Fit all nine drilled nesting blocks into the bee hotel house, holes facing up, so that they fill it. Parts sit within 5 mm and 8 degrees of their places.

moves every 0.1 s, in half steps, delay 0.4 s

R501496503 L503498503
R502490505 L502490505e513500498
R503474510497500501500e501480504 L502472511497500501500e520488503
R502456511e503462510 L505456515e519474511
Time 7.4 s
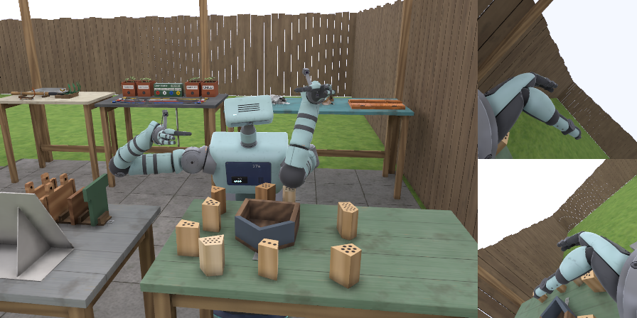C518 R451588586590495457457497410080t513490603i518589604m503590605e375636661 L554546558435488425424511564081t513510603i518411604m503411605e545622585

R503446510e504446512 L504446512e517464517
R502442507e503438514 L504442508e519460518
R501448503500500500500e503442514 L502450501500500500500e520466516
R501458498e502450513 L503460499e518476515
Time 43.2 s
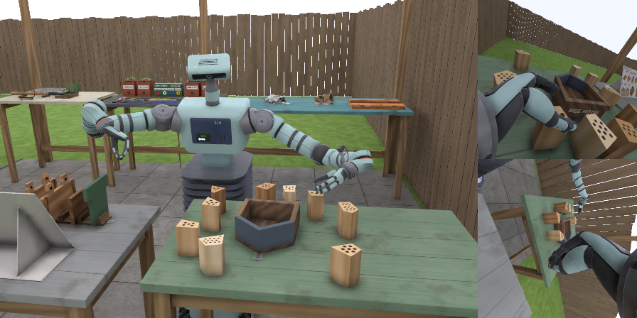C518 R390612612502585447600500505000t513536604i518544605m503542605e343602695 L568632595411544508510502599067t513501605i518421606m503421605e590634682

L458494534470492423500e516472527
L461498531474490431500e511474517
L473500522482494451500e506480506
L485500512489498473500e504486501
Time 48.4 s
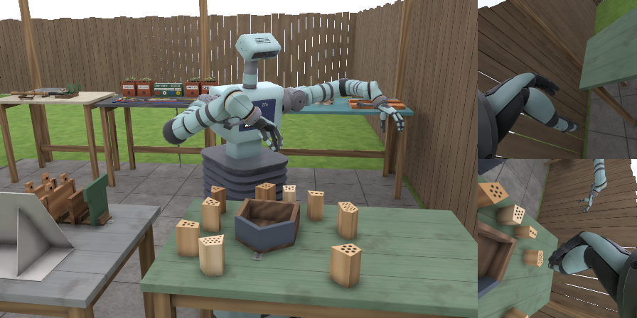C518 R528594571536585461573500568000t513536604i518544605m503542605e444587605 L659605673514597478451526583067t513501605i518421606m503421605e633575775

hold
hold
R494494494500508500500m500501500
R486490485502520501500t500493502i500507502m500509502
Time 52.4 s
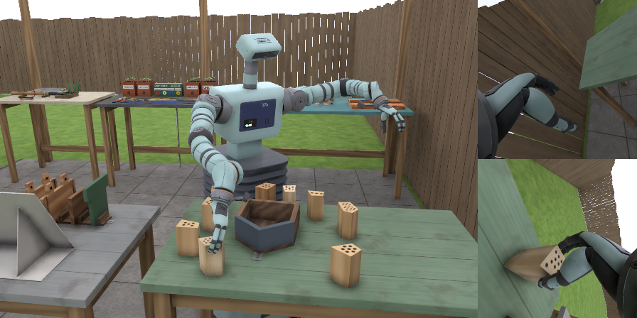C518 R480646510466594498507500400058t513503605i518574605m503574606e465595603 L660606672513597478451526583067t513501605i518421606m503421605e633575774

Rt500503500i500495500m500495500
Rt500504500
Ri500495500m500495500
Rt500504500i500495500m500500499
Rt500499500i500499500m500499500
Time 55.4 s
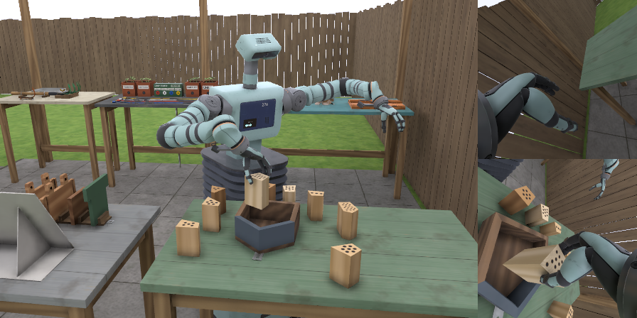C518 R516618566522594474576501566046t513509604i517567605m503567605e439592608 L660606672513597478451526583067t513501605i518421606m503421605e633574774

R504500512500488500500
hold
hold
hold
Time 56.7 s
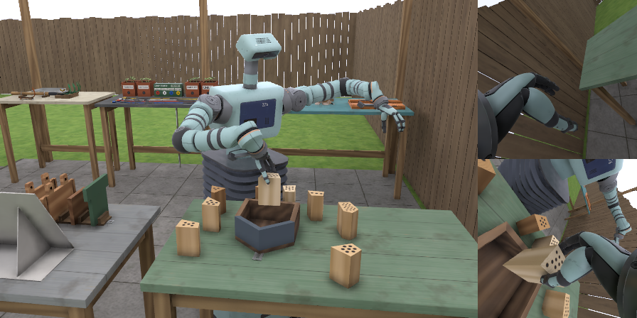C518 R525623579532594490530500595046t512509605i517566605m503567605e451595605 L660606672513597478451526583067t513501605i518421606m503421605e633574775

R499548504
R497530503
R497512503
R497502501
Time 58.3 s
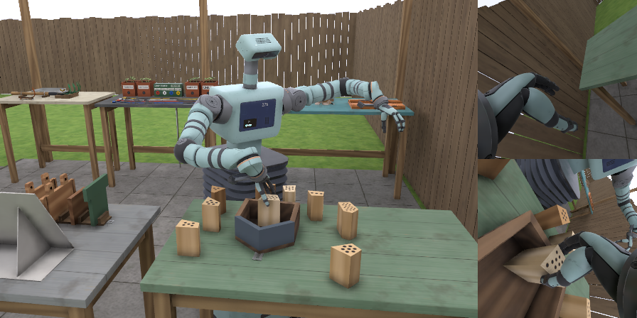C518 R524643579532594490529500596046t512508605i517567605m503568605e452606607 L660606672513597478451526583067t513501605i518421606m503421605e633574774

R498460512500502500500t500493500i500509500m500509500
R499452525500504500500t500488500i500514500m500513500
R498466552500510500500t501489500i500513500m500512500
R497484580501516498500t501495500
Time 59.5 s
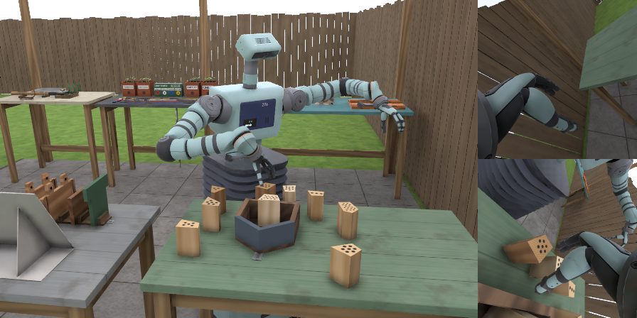C518 R524634606530594483548501588078t513494605i518585606m503584606e435605612 L660606672513597478451526583067t513501605i518421606m503421605e633574774

R497498501501500498500
hold
hold
R499504502t500502500i500498500m500498500
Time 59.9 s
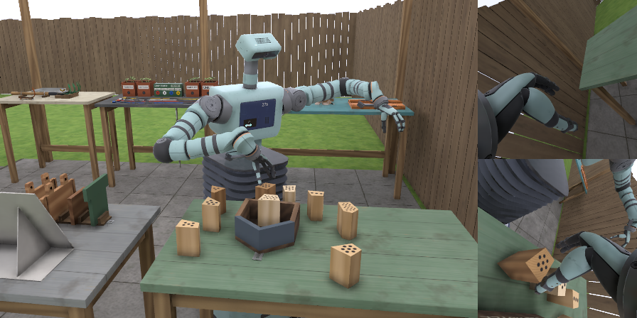C518 R524637615529594482553500585077t513494605i518585606m503584606e432607615 L660606672513597478451526583067t513501605i518421606m503421605e633574774

R499514502t500504500i500496500m500496500
R497528501i500496500
R497536501t500503500i500497500m500496500
R499530502t500503500i500497500m500496500
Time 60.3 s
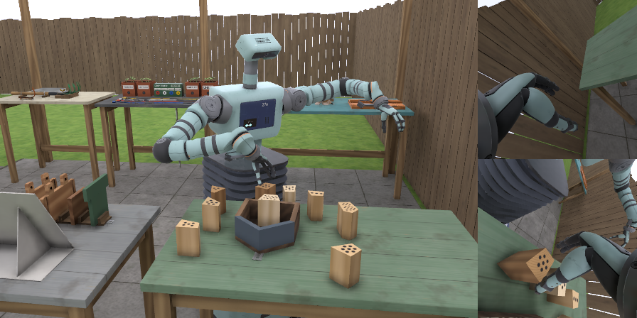C518 R524637615529594482553500585077t513494605i518585606m503584606e431608615 L660606672513597478451526583067t513501605i518421606m503421605e633574774

R497518501t500502500i500499500m501500500
R497508501t500507501i500497501m500498500
Rt499500500i500501500m500500499
Rt500503500i500498500m500498500
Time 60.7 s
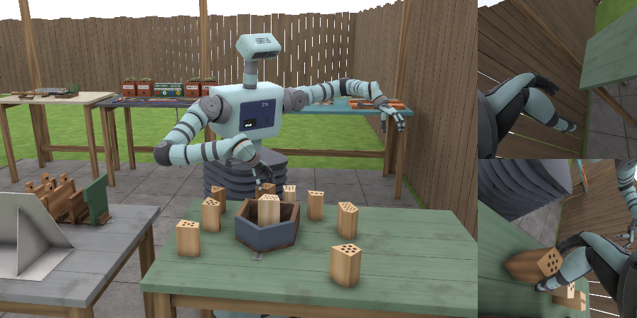C518 R524644615529594483553499585068t513499605i518580606m503579605e431611616 L660606672513597478451526583067t513501605i518421606m503421605e633574774

Rt500507500i500495500m500497500
Rt500498499i500501499m500498500
Rt500498499i500499499m500495500
Rt500495499i500498499m500495500
Ri500495500m500495500
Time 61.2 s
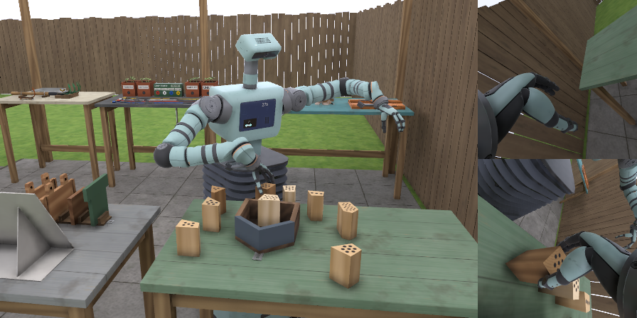C518 R524646615529594482553500585063t513502605i517578606m503578605e431613617 L660606672513597478451526583067t513501605i518421606m503421605e633574774

Ri500494500m500501500
Ri500494500
Ri500495500
Rt500505501i500499500m500498500
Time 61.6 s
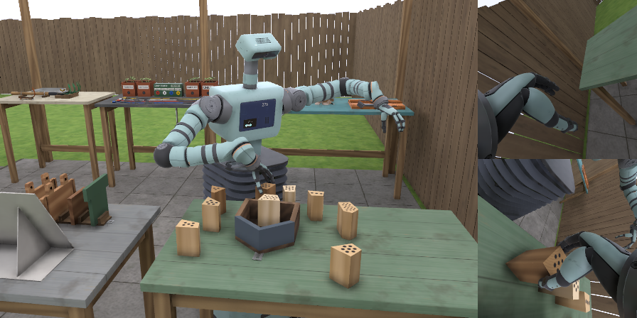C518 R524646615529594482553500585059t513502604i517575605m503573605e431613617 L660606672513597478451526583067t513501605i518421606m503421605e633574774

Rt500511501i500496500m500496500
Rt500515500i500493499m500494499
R497494501498502499500t501514499i500490499
R496484499498508499500m500495499
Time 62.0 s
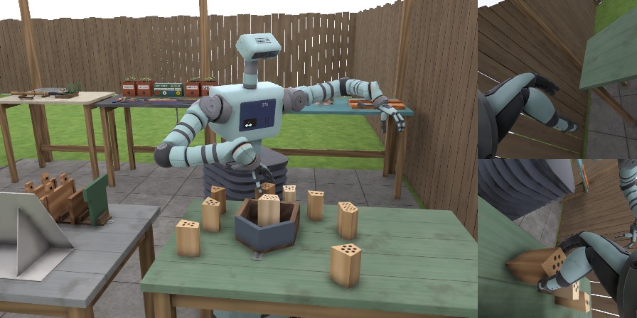C518 R524646615529594482553500585058t513501604i517569605m503574605e431613617 L660606672513597478451526583067t513501605i518421606m503421605e633574774

R496468494500518500500i500490499
R494434487500540500500t500513500
R491400478500560500500
R490382473500572500500
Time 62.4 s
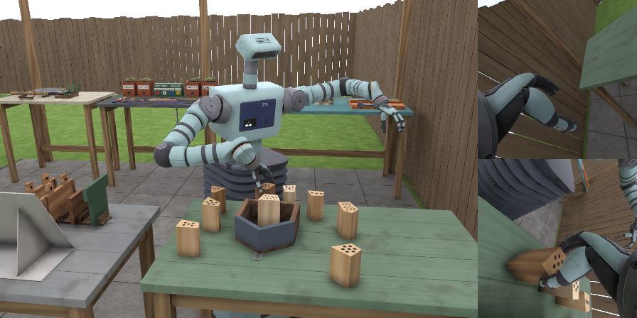C518 R524646615529594482553500584053t513504605i518569605m503571605e431613617 L660606672513597478451526583067t513501605i518421606m503421605e633574774

R490384473500576500500
R490410473501578498500
R491442471501578498500e503450492
R490470469501578498500e512474490
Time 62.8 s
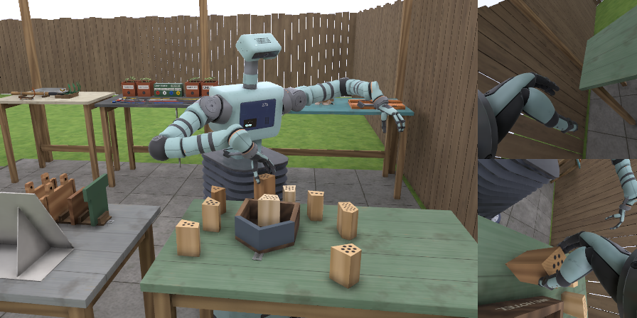C518 R523632611522594474576500565053t513504605i518569605m503571605e426603616 L660606672513597478451526583067t513501605i518421606m503421605e633574774

R490488469501578498500
R490496469500578500500
R490498469500578500500
R490498469498578499500
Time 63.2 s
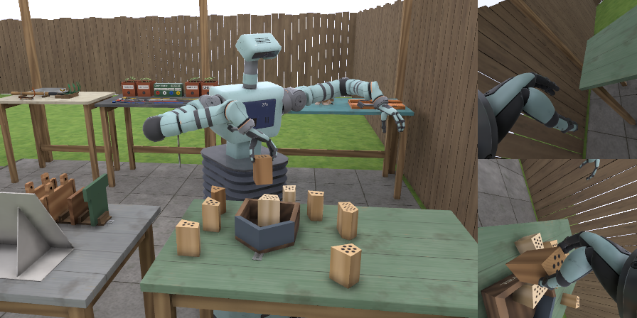C518 R520613604504594466599500512053t513504605i518569605m503571605e424586614 L660606672513597478451526583067t513501605i518421606m503421605e633574774

R491498467498578499500
R491498467500578500500
R488500468500578500500
R489502466499580502500
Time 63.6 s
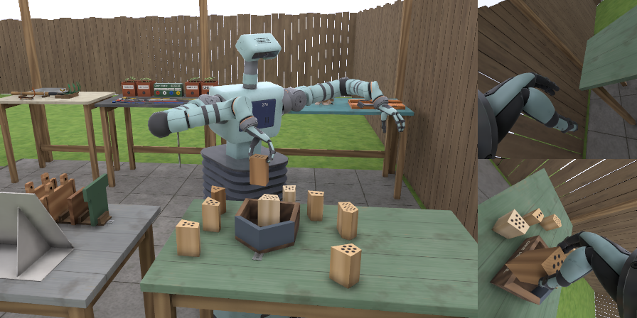C518 R518612597484594470589500454053t513504605i518569605m503571605e431581610 L660606672513597478451526583067t513501605i518421606m503421605e633574774

R489504466499578502500
R488504468500574500500
R487504472500568500500
R490502481500548500500
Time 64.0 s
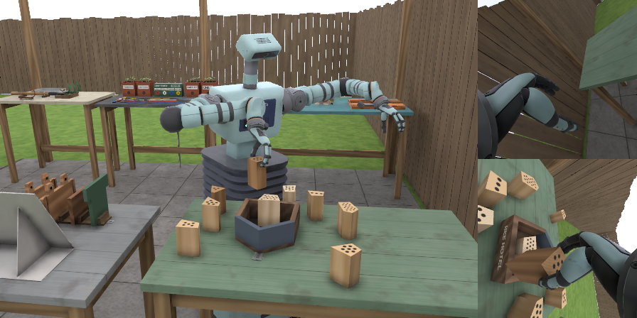C518 R515612590471594483547499412053t513504605i518569605m503571605e443575605 L660606672513597478451526583067t513501605i518421606m503421605e633574774

R493500489500526500500e523476502
R495498496500512500500
hold
hold
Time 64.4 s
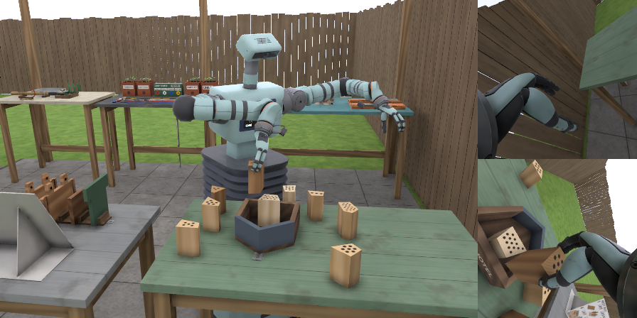C518 R513614583466594500498499400053t513504605i518569605m503571605e455565604 L660606672513597478451526583067t513501605i518421606m503421605e633574774

hold
R496502501503500499500
R494506500503500497500
R494516500503500497500
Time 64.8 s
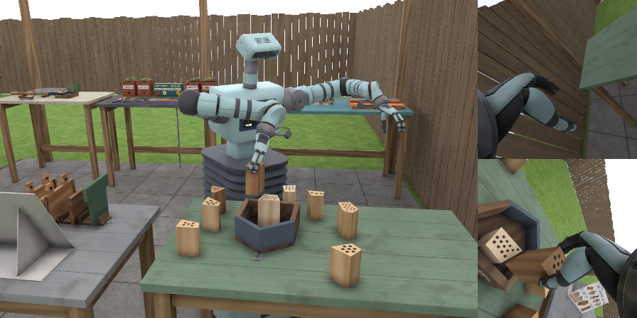C518 R512614581466594506480499402053t513504605i518569605m503571605e457562604 L660606672513597478451526583067t513501605i518421606m503421605e633574775

R494528500
R496536499501500498500
R499538497
R500538500
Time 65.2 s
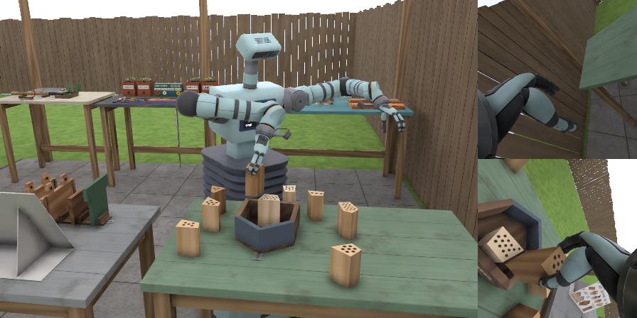C518 R512616581467594508480501402053t513504605i518569605m503571605e457563604 L660606672513597478451526583067t513501605i518421606m503421605e633574774

R497538501500500500500
R497540501
R497540501e506538496
R497538503
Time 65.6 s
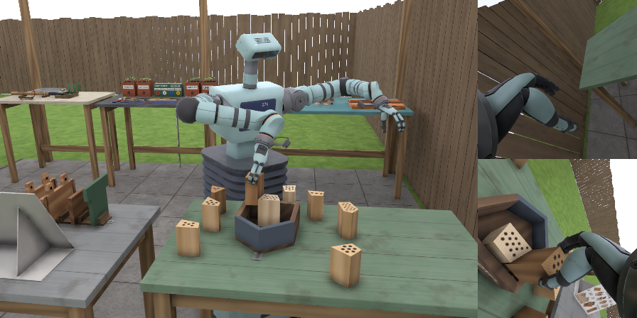C518 R512624581468594508480502402053t513504605i518569605m503571605e456568603 L660606672513597478451526583067t513501605i518421606m503421605e633574774

R497538503
R499536502
R499530502
R497518501
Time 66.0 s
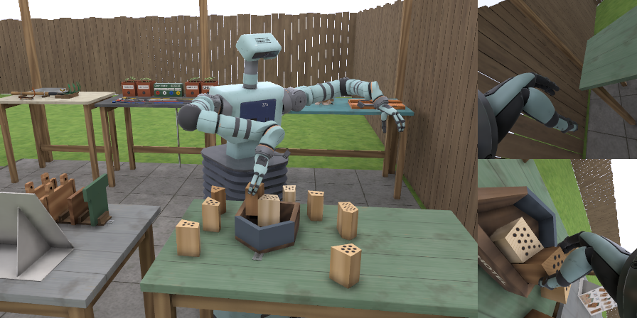C518 R512634581468594509480502402053t513504605i518569605m503571605e457574602 L660606672513597478451526583067t513501605i518421606m503421605e633574775

R497508501
R497502501
hold
hold
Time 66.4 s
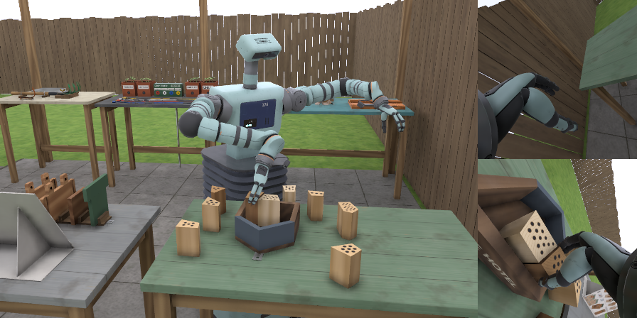C518 R512642581468594509480502402053t513504605i518569605m503571605e458580602 L660606672513597478451526583067t513501605i518421606m503421605e633574774

R497498501501500498500t501510500i499493500m501497500
Rt500503500i500498500m500499500
Rt500499500i500501500m500501500
R497494501t500499500i500501500m500501500
R497486501499500502500t500498500i500502500m500502500
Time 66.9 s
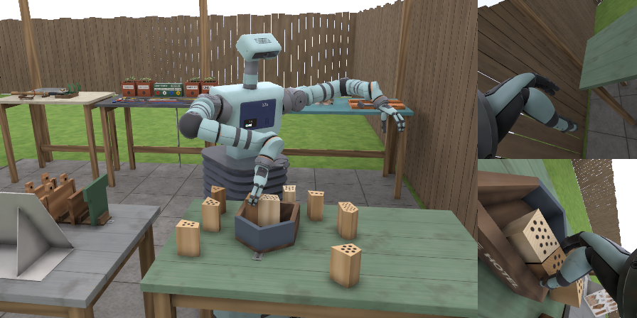C518 R512643581468594509480502402053t513504605i518569605m503571605e458581602 L660606672513597478451526583067t513501605i518421606m503421605e633574774

R499472502t500498500i500502500m500503500
R509456505497500497500t500495500i500506500m500506500
R524446509495500490500t500497500i500507500
R557462518492500482500t500499500
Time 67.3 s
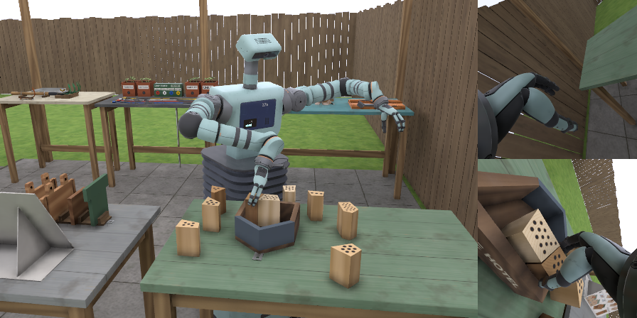C518 R512643581469595509480502402056t513502605i518571605m504572605e457581602 L660606672513597478451526583067t513501605i518421606m503421605e633574774

R589482525487500472500t500502500
R606492530484498467500e560522498
R612496532482496466500e568530501
R614500532481496464500e575532506
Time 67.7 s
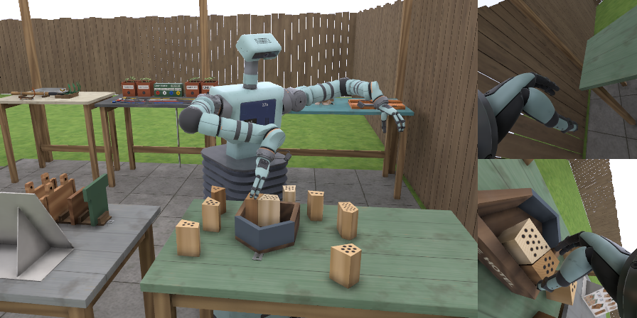C518 R514636581470595507480501402064t513499605i518575605m504576605e458575602 L660606672513597478451526583067t513501605i518421606m503421605e633574774

R612502532481496464500e571534510
R606508532481496464500
R596516528484494467500
R567516520489496477500
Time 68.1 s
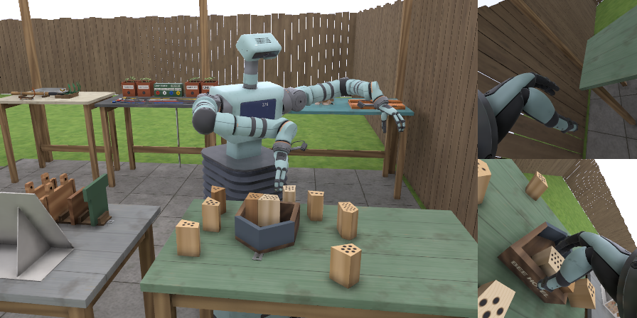C518 R538632587493600495480494402066t513500605i518579605m504578605e472578602 L660606672513597478451526583067t513501605i518421606m503421605e633574774

R536510511493498485500
R513504505
R499498502
hold
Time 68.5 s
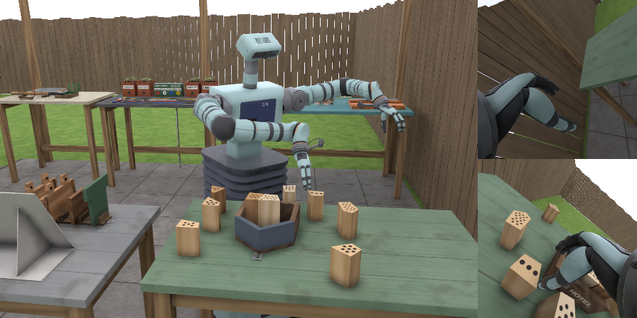C518 R563635593519597483481486403065t513500605i518579605m504578605e487585605 L660606672513597478451526583067t513501605i518421606m503421605e633574774

hold
R497506501t500502500i500497500m500497500
R497518501t500505500i500494500m500495500
R497532501m500495500
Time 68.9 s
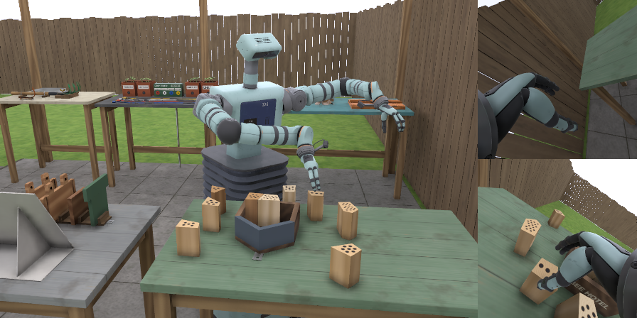C518 R568636594525595480481484403065t513500605i518579605m504578605e490588606 L660606672513597478451526583067t513501605i518421606m503421605e633574774

R496542501t500504500i500494500m500495500
R496534499t500504500m500495500
R497522501t500501500i500499500m500500501
R497510501t500505500i500497500m500499500
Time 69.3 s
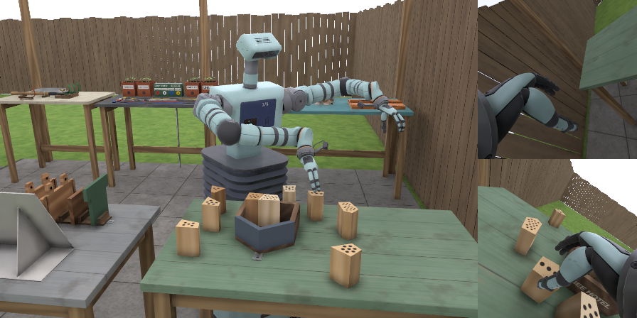C518 R568637595525595480481484403063t513501605i518577605m504577605e490589606 L660606672513597478451526583067t513501605i518421606m503421605e633574774

Rt500501500i500499500m500499500
Rt500503500i500497500
Rt500501500i500501500
Rt500502500i500497500m500497500
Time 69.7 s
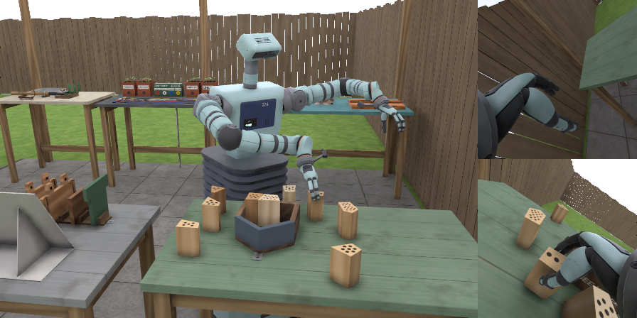C518 R568646594525595480481484403051t513506605i518570605m504571605e491594607 L660606672513597478451526583067t513501605i518421606m503421605e633574774

Rt500504500i500495500m500495500
Rt500504500m500495500
Rt500504500i500495500m500495500
Rt500504500i500498500m500495500
Rt500502500m500499500
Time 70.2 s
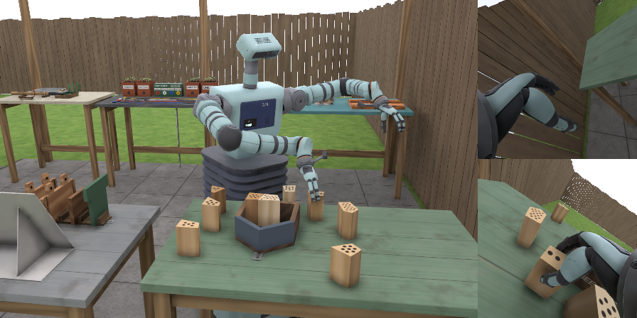C518 R568647594526595480481484403047t513509605i518569605m504570605e491594607 L660606672513597478451526583067t513501605i518421606m503421605e633574774

Rt500507499i500496499m500499499
Rt501513498i500493499m500497499
R497496501t501514498i500492499m500496499
R496484501t501514498i500490499m500494499
R492466497
R479432488
R461400479t501515497i499491498
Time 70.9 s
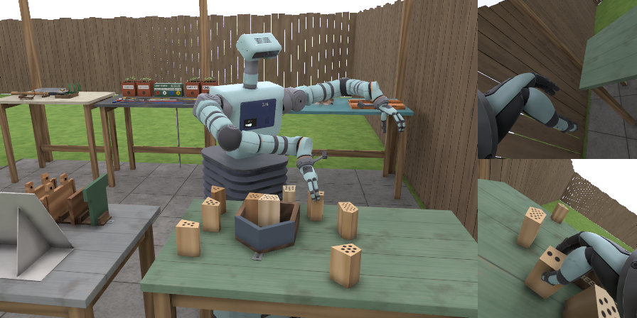C518 R568647594526595480481484403039t513513605i518564605m504565605e491594607 L660606672513597478451526583067t513501605i518421606m503421605e633574774

R443384469e440426478
R431384460
R428408459
R428440459
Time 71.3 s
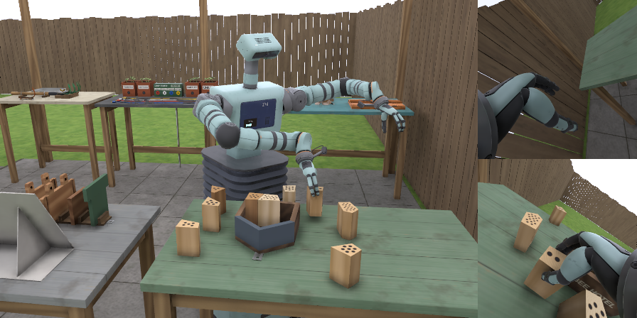C518 R567639593526594480481484403037t513513605i518563606m504564605e488590606 L660606672513597478451526583067t513501605i518421606m503421605e633574774

R432474459
R437498462
R454506475
R473504486
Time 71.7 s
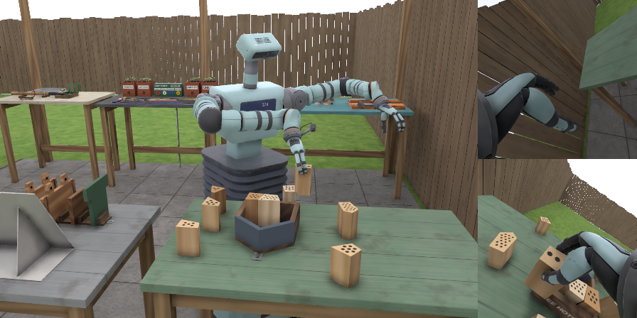C518 R553617585526594480481484403037t513513604i518563605m504564605e473576602 L660606672513597478451526583067t513501605i518421606m503421605e633574775

R489500496
hold
hold
R497496501
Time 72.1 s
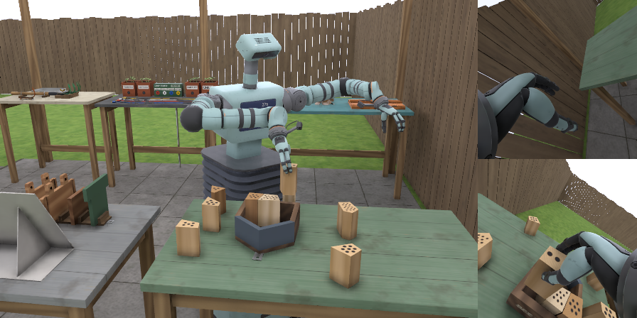C518 R540615577526595480481485403037t513513604i518563605m504564605e459575602 L660606672513597478451526583067t513501605i518421606m503421605e633574775

hold
hold
hold
R497496501
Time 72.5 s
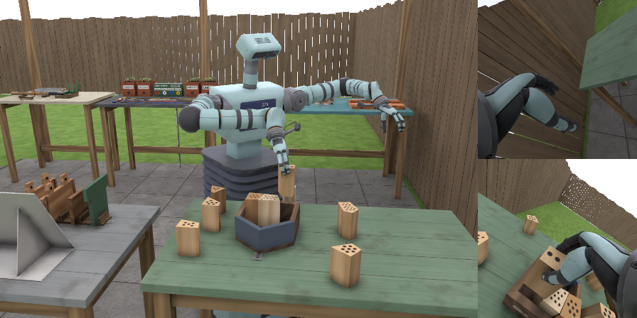C518 R539615577526595480481484403037t513513604i518563605m504564605e458576602 L660606672513597478451526583067t513501605i518421606m503421605e633574774

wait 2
R498500499503500499500
R499506497504498499500
R497516497
R496526499
R497534501
R496538501t500514498
R496538501
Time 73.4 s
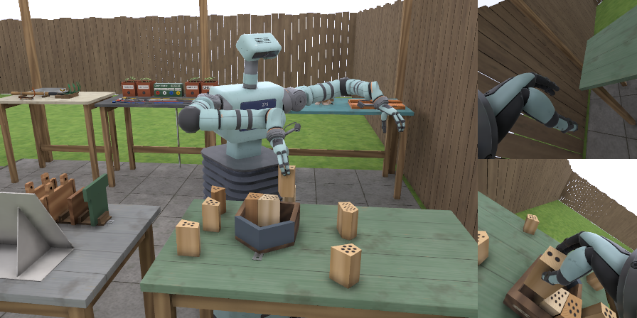C518 R539616576526595482481486403037t513513604i518563605m504564605e457576602 L660606672513597478451526583067t513501605i518421606m503421605e633574774

R496540501
R497538501
R499538504
R499540504
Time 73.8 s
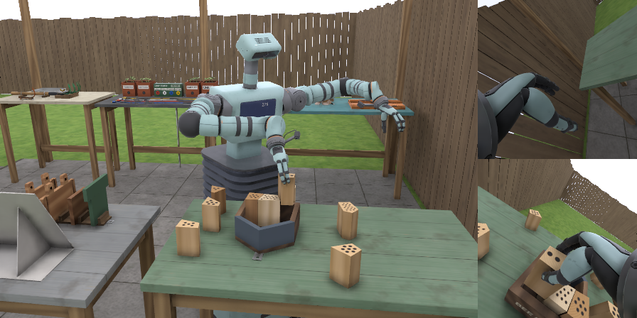C518 R539623576526595482482486403037t513513604i518563605m504564605e457580602 L660606672513597478451526583067t513501605i518421606m503421605e633574774

R497538501
R497536501
R497530501
R497518501
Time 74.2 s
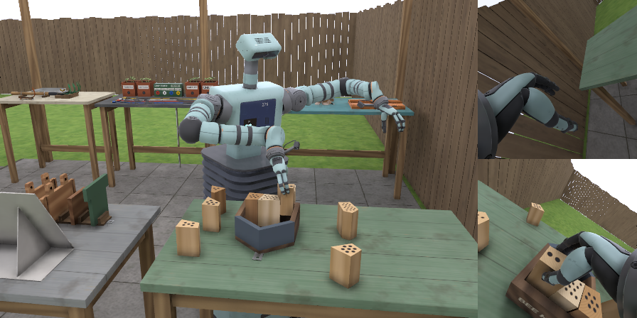C518 R539633576526595482482486403037t512513605i518562605m504564605e458586602 L660606672513597478451526583067t513501605i518421606m503421605e633574775

R497508501
hold
hold
R497500501501500498500t501511498i500494499m500496499
